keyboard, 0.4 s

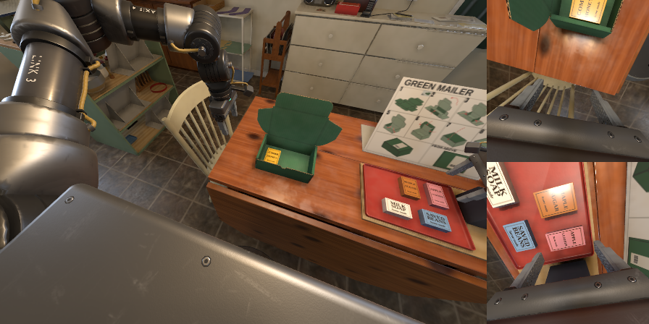R 696 471 244, -1 100 0, 35 0 94, 93. L -51 409 475, 13 99 9, -33 13 -93, 87. Base. Head 20 55. Camera 1320, 0 81 58, 100 0 0

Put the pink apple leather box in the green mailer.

R> a5 f34 s2 l1 z14
